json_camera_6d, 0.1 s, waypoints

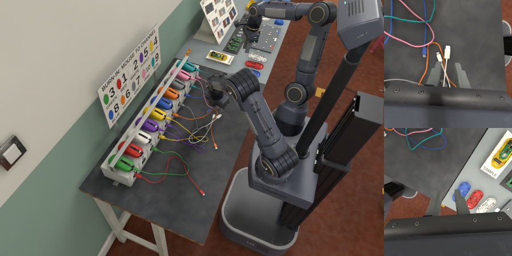R 289 -424 1538, -10 63 77, -21 -77 60, 26. L 133 -100 1466, 13 47 87, 75 53 -40, 26. Base. Camera 1187, 2 -61 -79
{"right": {"position": [0.289, -0.424, 1.538], "rotation": [-0.972, 0.102, -0.212, -0.212, -0.773, 0.598], "gripper": 0.026}, "left": {"position": [0.133, -0.100, 1.466], "rotation": [0.648, -0.707, 0.284, 0.750, 0.530, -0.396], "gripper": 0.026}, "base": [0.000, 0.000, 0.000]}

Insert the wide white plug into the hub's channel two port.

{"right": {"position": [0.289, -0.424, 1.537], "rotation": [-0.971, 0.103, -0.215, -0.214, -0.774, 0.596], "gripper": 0.026}, "left": {"position": [0.137, -0.089, 1.487], "rotation": [0.646, -0.709, 0.282, 0.752, 0.530, -0.391], "gripper": 0.026}, "base": [0.000, 0.000, 0.000]}
